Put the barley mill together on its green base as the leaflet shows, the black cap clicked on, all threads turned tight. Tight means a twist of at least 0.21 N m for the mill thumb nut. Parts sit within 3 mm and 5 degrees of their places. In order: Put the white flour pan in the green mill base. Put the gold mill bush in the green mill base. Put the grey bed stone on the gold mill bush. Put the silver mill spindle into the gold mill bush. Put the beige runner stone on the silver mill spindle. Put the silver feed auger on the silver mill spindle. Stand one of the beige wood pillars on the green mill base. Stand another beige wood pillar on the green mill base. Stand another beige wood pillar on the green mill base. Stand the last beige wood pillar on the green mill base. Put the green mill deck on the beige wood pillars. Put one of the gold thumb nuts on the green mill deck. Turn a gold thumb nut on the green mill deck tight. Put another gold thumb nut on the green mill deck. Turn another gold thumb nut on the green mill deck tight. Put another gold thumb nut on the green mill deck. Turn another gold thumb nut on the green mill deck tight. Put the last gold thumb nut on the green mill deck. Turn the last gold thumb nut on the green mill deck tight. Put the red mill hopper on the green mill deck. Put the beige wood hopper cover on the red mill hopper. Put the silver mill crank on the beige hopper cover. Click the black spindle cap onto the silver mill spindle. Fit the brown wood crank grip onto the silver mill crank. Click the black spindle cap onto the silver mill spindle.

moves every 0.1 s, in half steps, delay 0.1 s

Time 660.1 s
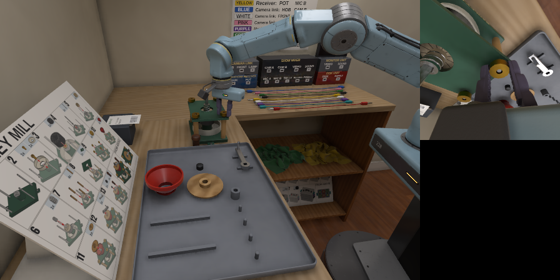C530 R507589446500600500589500454026e581518420

R505500504500544500500
R507500508500576500500
R505500504500558500500
hold
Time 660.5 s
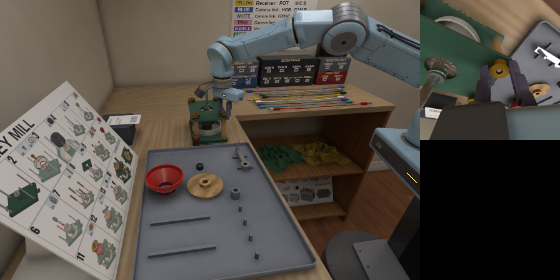C530 R507589447500600500572500430026e581518419

hold
hold
R506500503500544500500
R509500504500580500500
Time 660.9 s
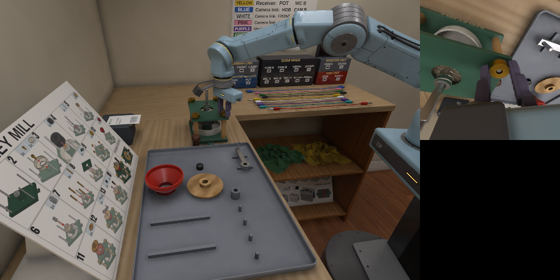C530 R508589447500600500564499423026e581518418

R506500503500562500500
R503500501500524500500
hold
hold
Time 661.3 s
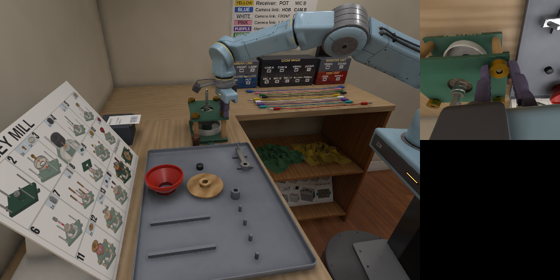C530 R509589447500600500532500405026e581519416

R501500502500504500512
hold
hold
hold
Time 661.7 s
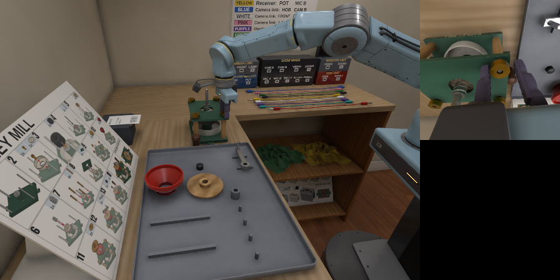C530 R509589448500600499530499405038e581519416

hold
hold
R499496503
R498490505
R498480505
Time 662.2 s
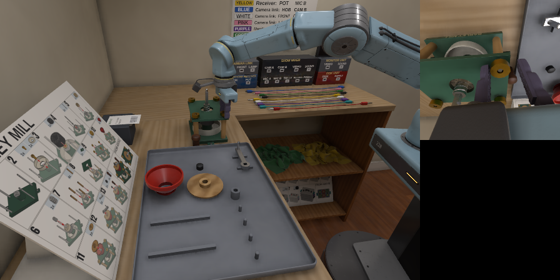C530 R509589448500600499530499405038e581519416

R498472497500500500482
R492466477498496505500
R482468455495494512500
R470488425493490520500
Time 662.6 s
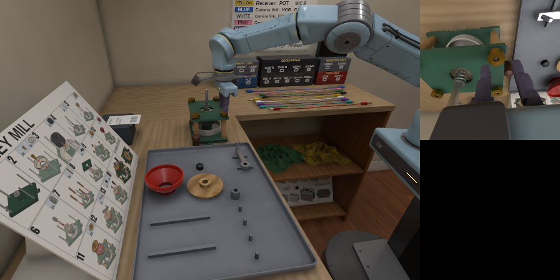C530 R507582445497600498531499405025e582516416

R459512401491488525500
R457522389490486528500
R457524389487486530500e507498450
R457522389487486530500e505502459
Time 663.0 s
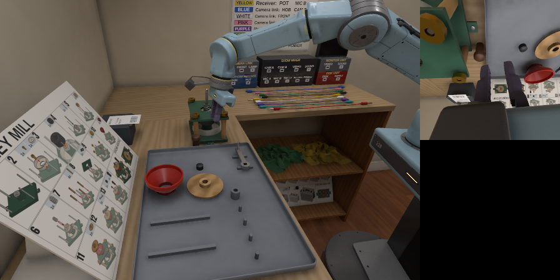C530 R499585424479597490540499408020e584513407

R457522389486484528500e502506467
R457522389486484528500e500510475
R456522387484486529500e496516480
R457522389483486528500
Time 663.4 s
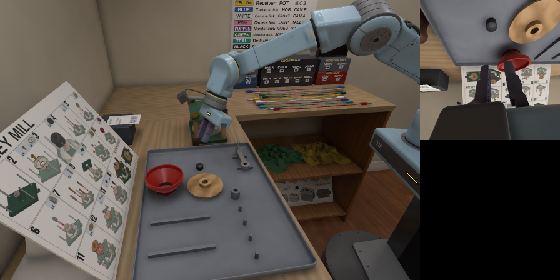C530 R490589400461589477550500413020e584515399

R458520391482486526500
R463518404485486522500
R469514419487488521500
R478510444490492515500
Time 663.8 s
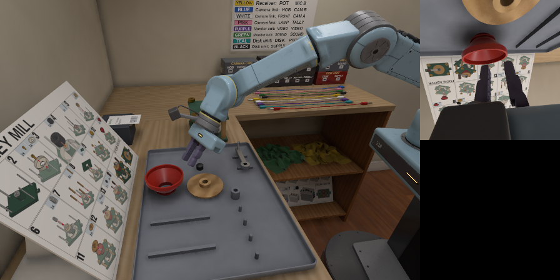C530 R481593378450578463559499419020e582521396

R488506466493496508500
R493504483
hold
hold
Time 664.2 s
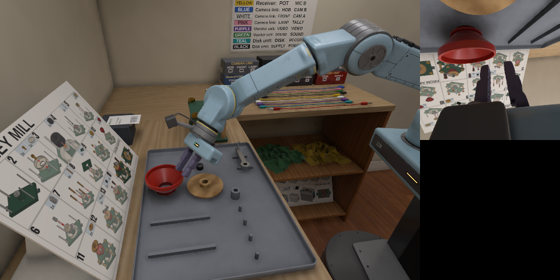C530 R479595371446574459561499420020e581525395

hold
R494508494
R487518489
R482530480
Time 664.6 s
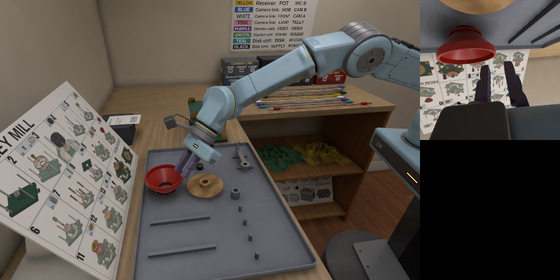C530 R478596370446573458561499421020e581526395

R479532479
R485526481
R492518486
R498506492499500503500
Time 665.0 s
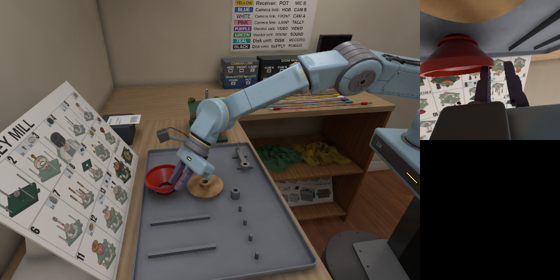C530 R475602366447574458561499421020e578536393

hold
hold
R498500501500500500486
hold
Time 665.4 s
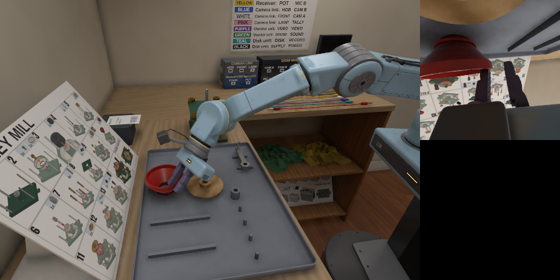C530 R474602365446573458561500421020e578537393

hold
R500500500
R500500500500500500497
hold
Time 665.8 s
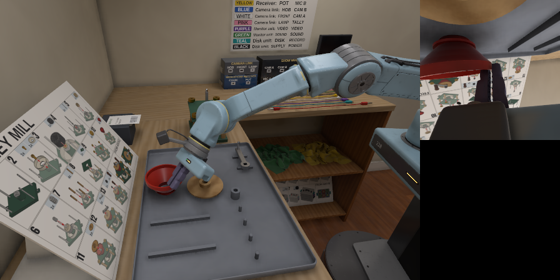C530 R474602365446573458561499421004e578538393

hold
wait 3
R500498500
hold
hold
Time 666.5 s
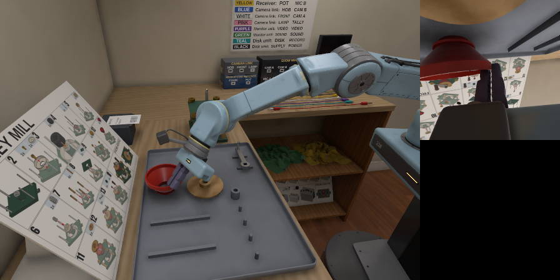C530 R474602365446573458561499421003e578538393

hold
R501486502
R501472506
R508458532
R519452563
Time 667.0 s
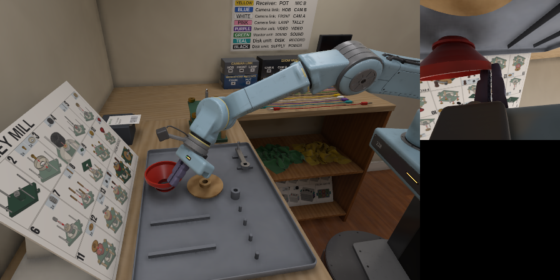C530 R474599366446573458561500421003e579535393

R526442588
R531440597
R533440601499500498500
R532440603
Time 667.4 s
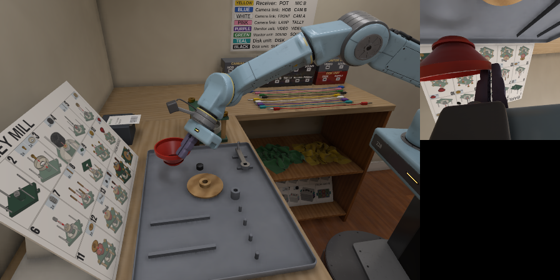C530 R479588383446573458561500421003e582519403

R532442603
R532442603
R531442602
R530442604
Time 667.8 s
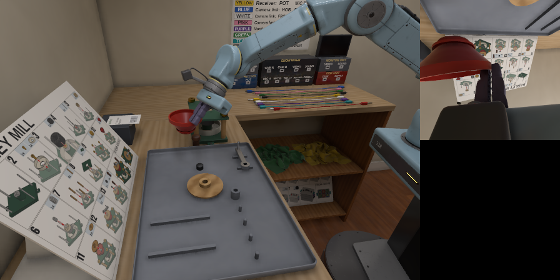C530 R486575405446573458561499421003e588505415

R531442606499500498500
R532442603
R532440603
R531444602
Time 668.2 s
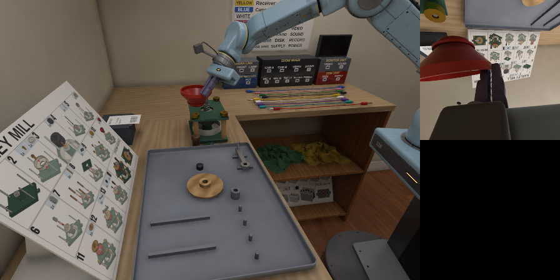C530 R493562427446573457561498421003e593497427

R527456590
R521474575
R514508550
R507542526
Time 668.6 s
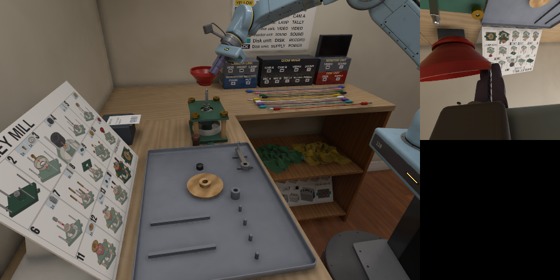C530 R499553447446573457561498421003e598494436

R502560508
R499562503
R500566500
R500560500
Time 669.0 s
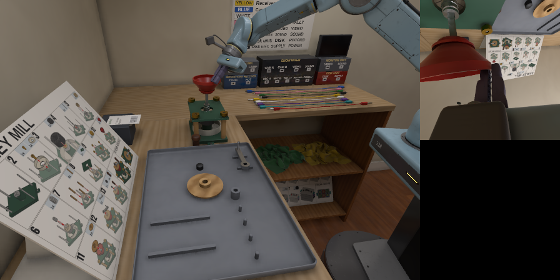C530 R500564450447573457561498421003e596497440

R502548499
R500536500500500500500
R500520500
hold
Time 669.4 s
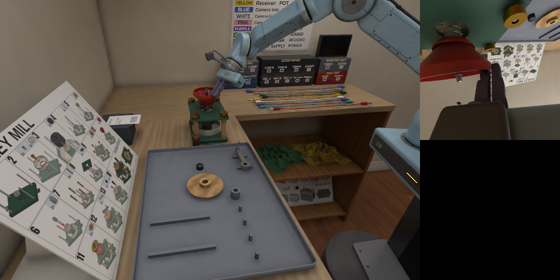C530 R500575450447573457561498421003e593502441

hold
R500502500
R500508500499500498500
R503510501497498499500
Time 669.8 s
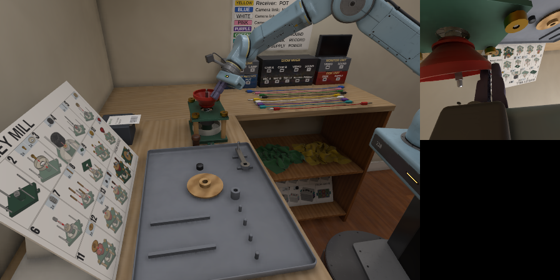C530 R500576450447573457561498421003e593502441

R503510501498494501500
R503508501500492500500
R503506501500494500500
R501506502501494502500
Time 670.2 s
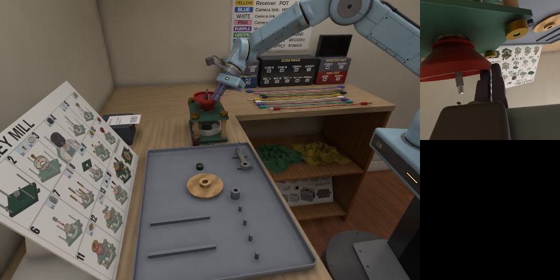C530 R500578450449573455564497423003e592504443

R502508503500494500500
R501508502500494500500
R503506501500494500500
R503504501500496500500
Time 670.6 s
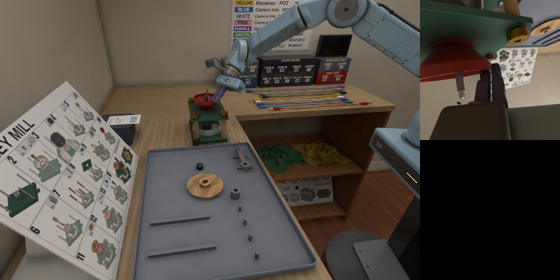C530 R501580451451573452567497426003e591506444

hold
hold
hold
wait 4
R500502500500500500508
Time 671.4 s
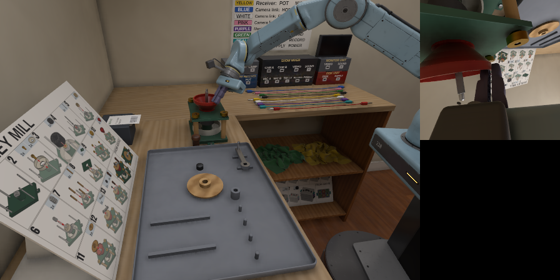C530 R501580451451573451568497427003e591506445

hold
hold
hold
hold
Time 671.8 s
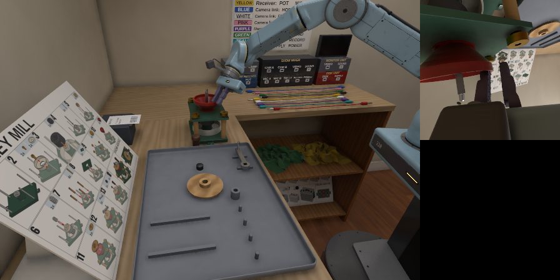C530 R501581451451573451568497427014e591506445

hold
R498494501
R497488502
R498480501
R500474496502500499532
R496476472503500498500
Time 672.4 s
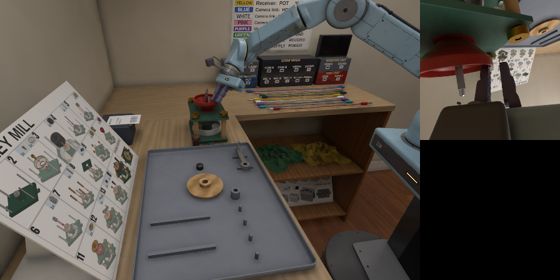C530 R500578451451573451568497427014e592506445

R494488444505500497500
R491516414506500494500
R489538398508500493500
R487550390509500491500
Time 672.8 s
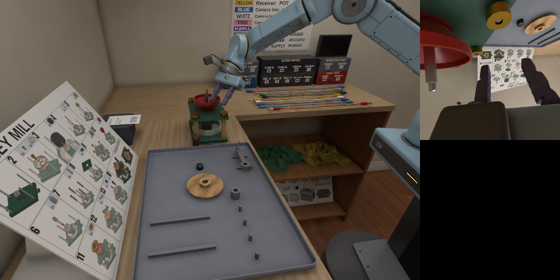C530 R500576440453575454568498427046e591503437

R489552389509500491500
R489552389510500492500
R488550392510500492500
R488548392510500492500
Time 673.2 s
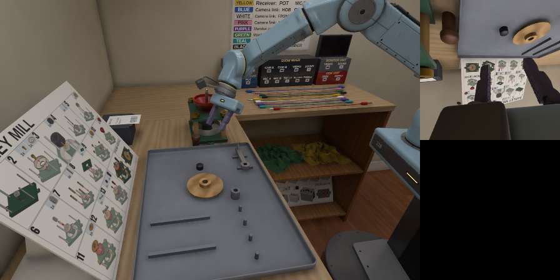C530 R497588416458581459568498427046e587506421

R489550394510500492500
R489546401508500493500
R492538415506500494500
R495526441505500497500
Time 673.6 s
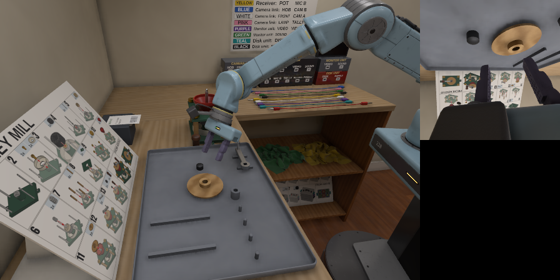C530 R495598393463586465568499427046e584514404

R498516463503500498500
R498506485
R498502497
hold
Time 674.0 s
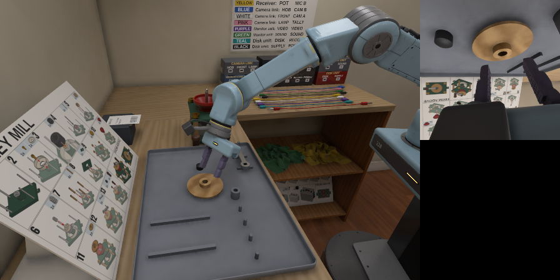C530 R494602384465588467568500427046e583519397

hold
R498506497
R496514493
R492526490
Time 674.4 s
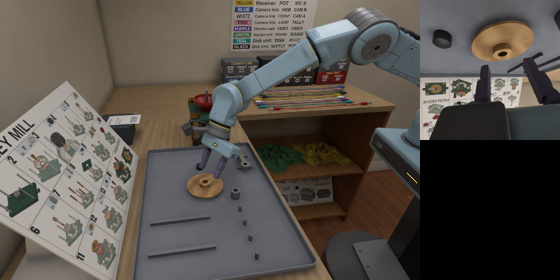C530 R494603384465588467568500427046e583519397

R491530487
R493526488
R495516491
R496510493
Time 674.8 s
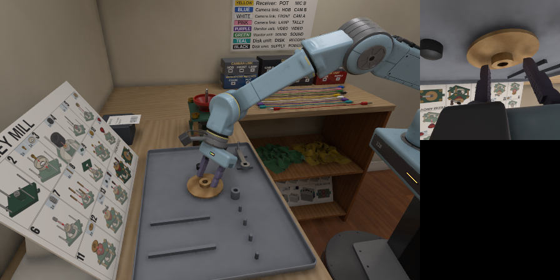C530 R492609381465588467568500427046e581525396

R499510494
hold
hold
R500500500
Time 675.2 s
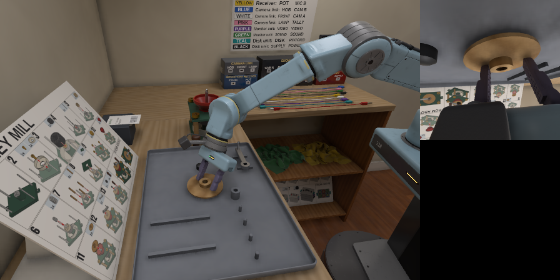C530 R492610380465588467568500427046e581526395

R499500498500500500483
hold
hold
hold
hold
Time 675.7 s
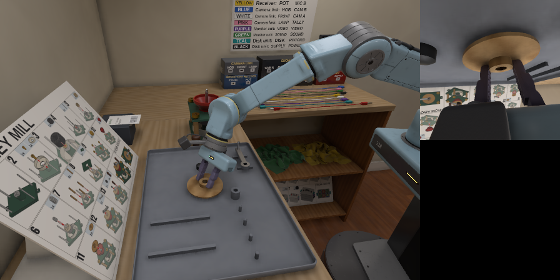C530 R492610380465588467568500427032e581526395

hold
R501500502500500500497
hold
R500500500
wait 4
R500488500
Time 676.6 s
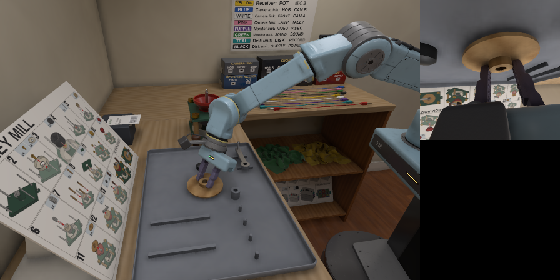C530 R492610380465588467568500427031e581526395

R499474503
R500458516
R500446537500504500500
R502442565500508500500
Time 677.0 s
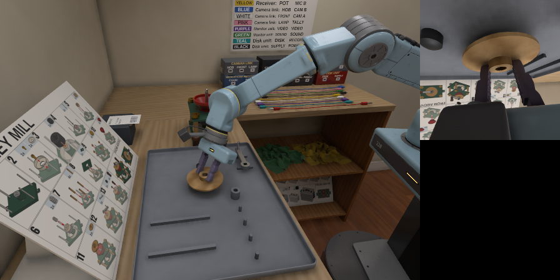C530 R491604383465588467568500426031e582523395

R502442586500510500500
R500444598500512500500
R500444598499512498500
R501442600500512500500
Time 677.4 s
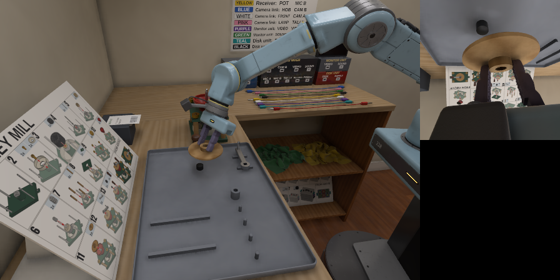C530 R492593399462587469562500422031e584514403

R500442603500512500500
R501444600500512500500
R499442601500514500500
R501442600500514500500
